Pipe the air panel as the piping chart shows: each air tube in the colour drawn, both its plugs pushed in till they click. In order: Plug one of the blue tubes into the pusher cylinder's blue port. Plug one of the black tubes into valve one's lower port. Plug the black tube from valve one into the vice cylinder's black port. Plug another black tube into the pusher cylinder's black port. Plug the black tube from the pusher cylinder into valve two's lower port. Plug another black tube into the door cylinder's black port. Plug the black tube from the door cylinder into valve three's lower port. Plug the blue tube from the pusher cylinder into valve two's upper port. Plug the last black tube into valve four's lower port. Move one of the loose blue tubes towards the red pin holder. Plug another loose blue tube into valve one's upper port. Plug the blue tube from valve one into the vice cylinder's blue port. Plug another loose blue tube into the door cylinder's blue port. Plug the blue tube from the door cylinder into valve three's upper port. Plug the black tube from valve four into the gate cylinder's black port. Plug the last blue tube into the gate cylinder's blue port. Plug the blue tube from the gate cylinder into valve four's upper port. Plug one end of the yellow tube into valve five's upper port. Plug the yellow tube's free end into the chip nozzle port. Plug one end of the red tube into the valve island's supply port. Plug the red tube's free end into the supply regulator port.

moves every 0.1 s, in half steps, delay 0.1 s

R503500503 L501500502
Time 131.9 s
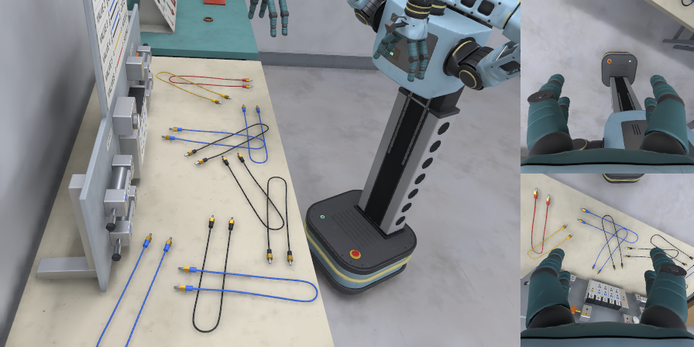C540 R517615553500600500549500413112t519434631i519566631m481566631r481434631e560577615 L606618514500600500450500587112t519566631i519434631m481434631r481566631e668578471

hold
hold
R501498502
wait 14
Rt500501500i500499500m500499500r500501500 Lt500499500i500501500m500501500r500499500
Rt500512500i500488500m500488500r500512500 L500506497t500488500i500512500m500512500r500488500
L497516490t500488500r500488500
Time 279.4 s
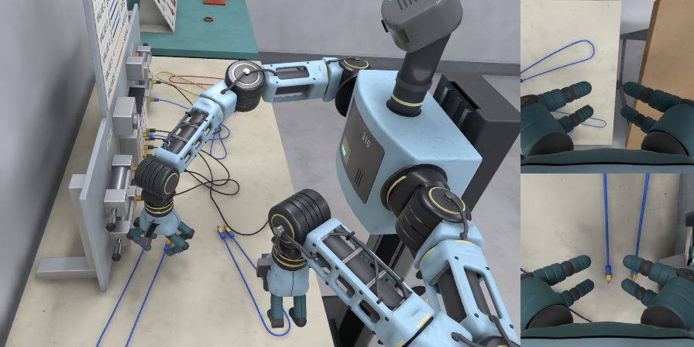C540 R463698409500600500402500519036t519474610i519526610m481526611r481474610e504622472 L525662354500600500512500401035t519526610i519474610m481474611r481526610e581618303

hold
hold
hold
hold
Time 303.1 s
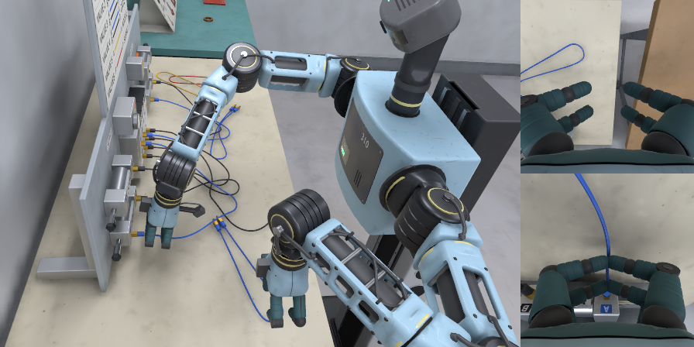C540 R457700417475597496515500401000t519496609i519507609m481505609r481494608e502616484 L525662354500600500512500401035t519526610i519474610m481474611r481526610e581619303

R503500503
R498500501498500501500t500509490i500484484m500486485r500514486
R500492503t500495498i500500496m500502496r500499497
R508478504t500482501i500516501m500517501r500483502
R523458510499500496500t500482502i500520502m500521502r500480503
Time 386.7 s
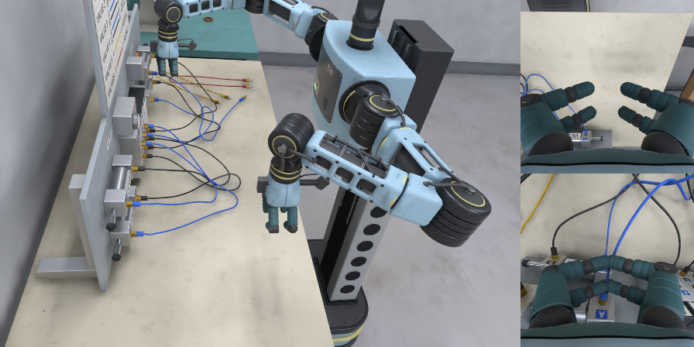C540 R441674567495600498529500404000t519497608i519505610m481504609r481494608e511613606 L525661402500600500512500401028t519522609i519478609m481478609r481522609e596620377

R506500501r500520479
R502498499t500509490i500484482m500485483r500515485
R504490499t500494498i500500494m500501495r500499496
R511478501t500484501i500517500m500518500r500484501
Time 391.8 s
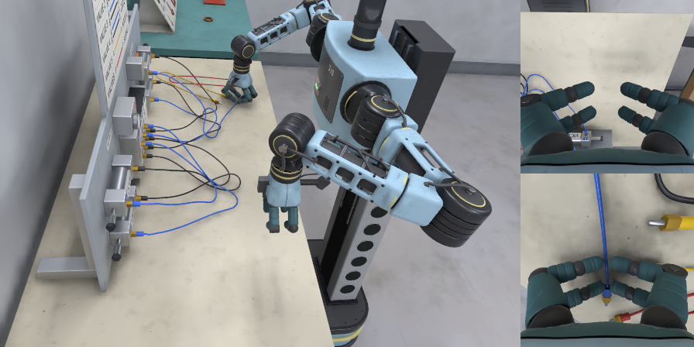C540 R502711597500600500411500545009t519487608i519512608m481512608r481488608e565627629 L525661402500600500512500401028t519522609i519478609m481478609r481522609e596621377

hold
Rm500501501r500499501
Rt500499501i500500501
hold
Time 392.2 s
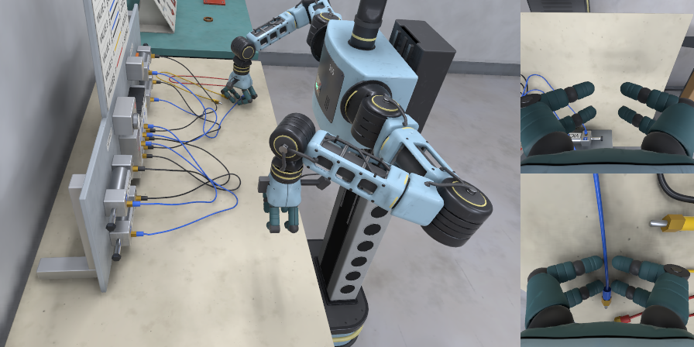C540 R502711597500600500411500545009t519487608i519513608m481512608r481488608e564626629 L525661402500600500512500401028t519522609i519478609m481478609r481522609e596620377

Rr500498501
Rt500504501i500496501m500496501r500504501
R502504499
R502506499t500504501i500496501m500496501r500504501
Rt500505500i500495500m500495500r500505500
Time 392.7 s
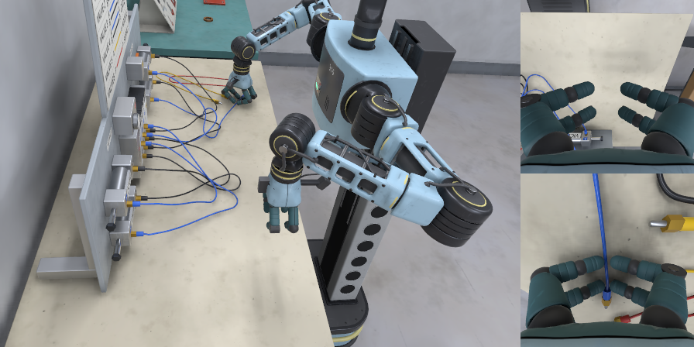C540 R502711597500600500411500545004t519490609i519510609m481510609r481490609e564626629 L525661402500600500512500401028t519522609i519478609m481478609r481522609e596620377

Rt500505500i500495500m500495500r500505500
Rt500505500i500495500
R501508502t500501500i500499500m500499500r500501500
Rt500506495i500490493m500490493r500510493
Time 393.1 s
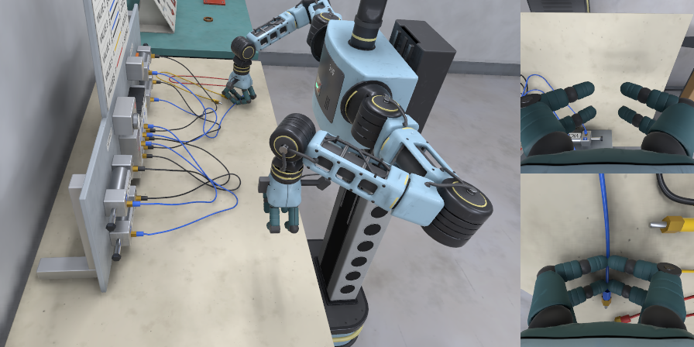C540 R502711597500600500411500545000t519494610i519508610m481507610r481493610e565626629 L525661402500600500512500401028t519522609i519478609m481478609r481522609e596620377

Rt500511489i500482484m500483484r500517484
Rt500515485i500478477m500479477r500521477
Rt500514487i500479479m500480479r500520479
Ri500480480r500519481
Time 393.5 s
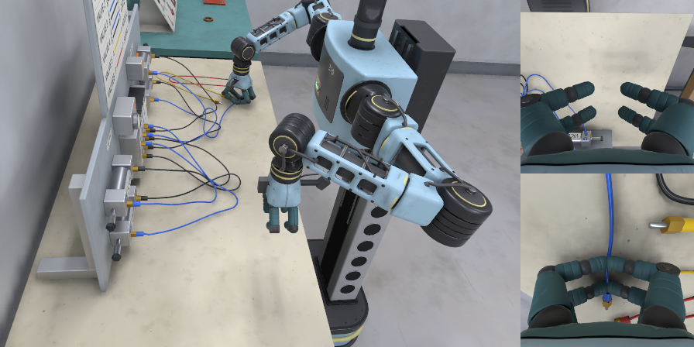C540 R502712597500600500411500545000t519495607i519506607m481505607r481495607e564626629 L525661402500600500512500401028t519522609i519478609m481478609r481522609e596620377

Rm500481481
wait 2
R504502502500498497500
R504494502
R504482502
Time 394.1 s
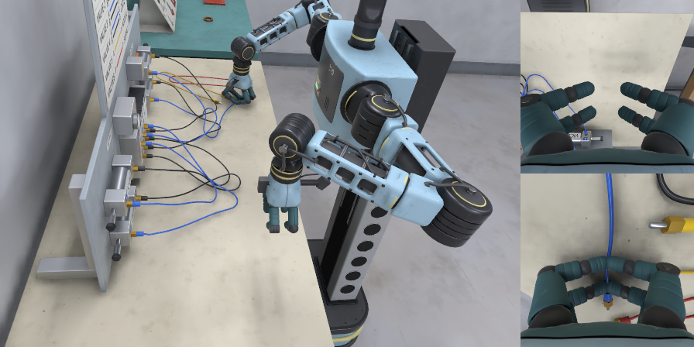C540 R502712597500600500411500545000t519495607i519506607m481505607r481495607e564626629 L525661402500600500512500401028t519522609i519478609m481478609r481522609e596620377

R501452502
R500422500500498500500
R497390490500492500500
R493374475500480500500
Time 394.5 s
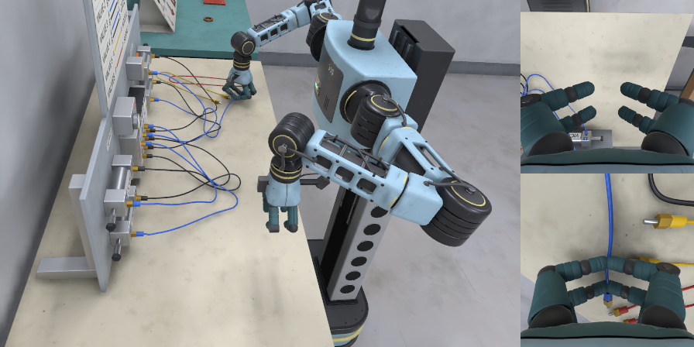C540 R502703597501600500410501544000t519495608i519506607m481505608r481495607e568626628 L525661402500600500512500401028t519522609i519478609m481478609r481522609e596620377

R484388448502456499500
R476416422504432499500
R467450401506414498500
R464474391506406498500
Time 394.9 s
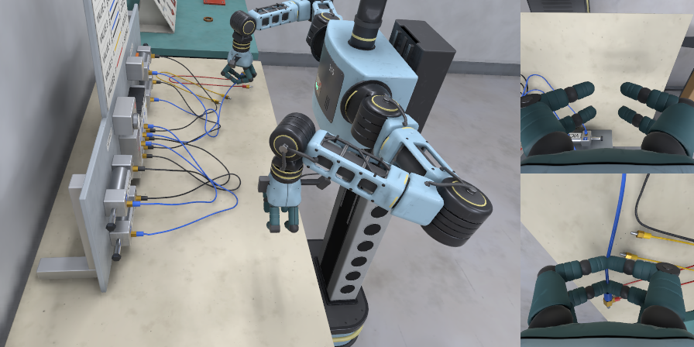C540 R499685588500600502402500518000t519495608i519506608m481505608r481495607e560624629 L525661402500600500512500401028t519522609i519478609m481478609r481522609e596620377

R464488388504404499500
R467492388503402500500
R467494388503402503500e379474461 Le499500498
R467494388503402503500e383468450
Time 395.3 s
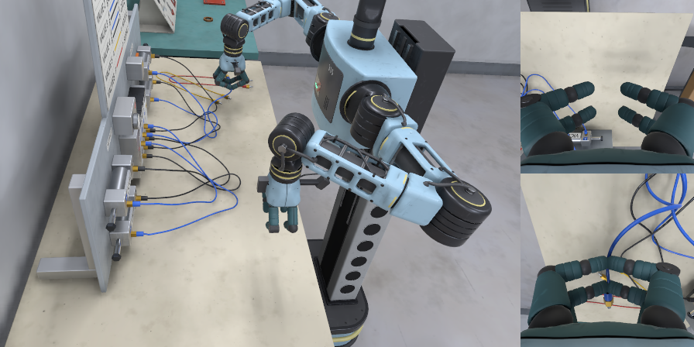C540 R492682569499600505408501461000t519495608i519506608m481505608r481495607e538620625 L525661402500600500512500401028t519522609i519478609m481478609r481522609e596620377

R465492389503404503500e389472445 Le500502500
R464492391501404504500e399478438
R465492389501404504500e405480430
R462494389499404506500e413480424
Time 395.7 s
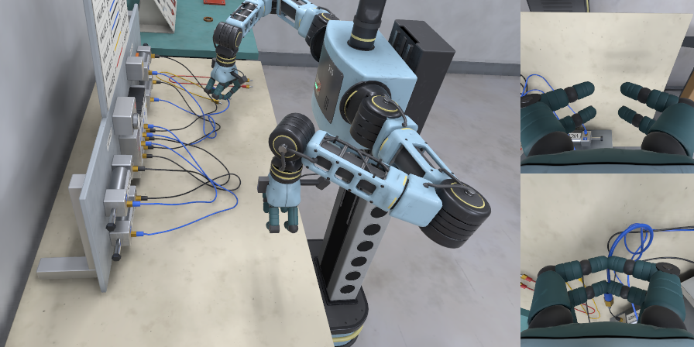C540 R486681549495600505444501417000t519495608i519506608m481505608r481495607e519615614 L525661402500600500512500401028t519522609i519478609m481478609r481522609e596621377

R456496391499404506500
R440500397498410507500
R414510415498430507500
R390520437497454505500
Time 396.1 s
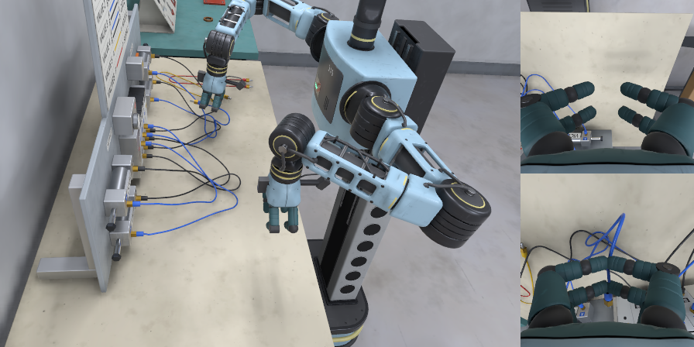C540 R477681530490600501497501400000t519495608i519506607m481505608r481495607e506614599 L525661402500600500512500401028t519522609i519478609m481478609r481522609e596621377

R385532462497476503500
R397538480497490503500e468516444
R424536492e479514461
R452528498
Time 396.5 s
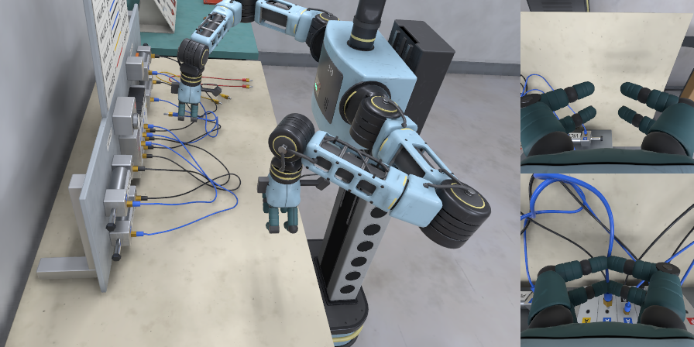C540 R459687523490600499512500401000t519495608i519506607m481505608r481495607e500617589 L525661402500600500512500401028t519522609i519478609m481478609r481522609e596621377

R476516502
hold
R498502504500500503500
R500500503
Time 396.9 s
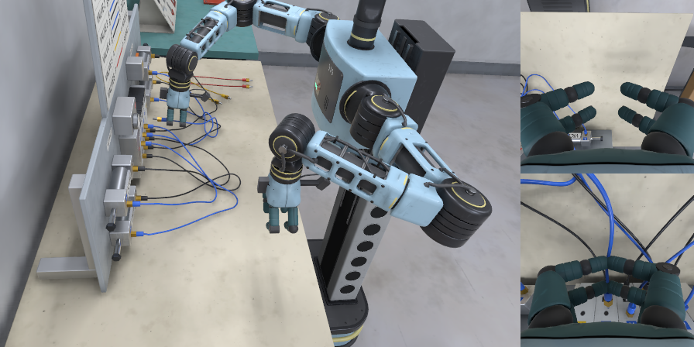C540 R454690522489599498512500401000t519495608i519506607m481505608r481495607e499618587 L525661402500600500512500401028t519522609i519478609m481478609r481522609e596621377

hold
hold
hold
hold
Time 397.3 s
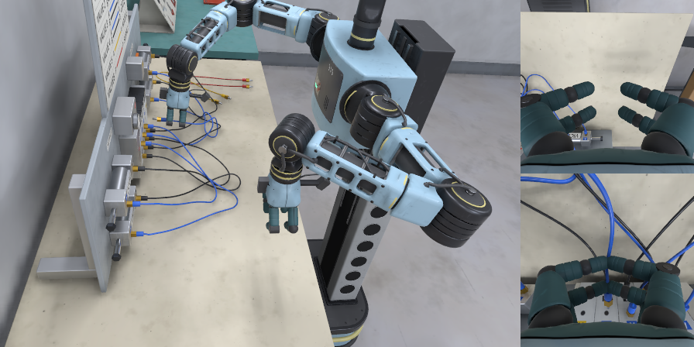C540 R454690522489599499513500401000t519495608i519506607m481505608r481495607e499618587 L525661402500600500512500401028t519522609i519478609m481478609r481522609e596621377

hold
hold
hold
hold
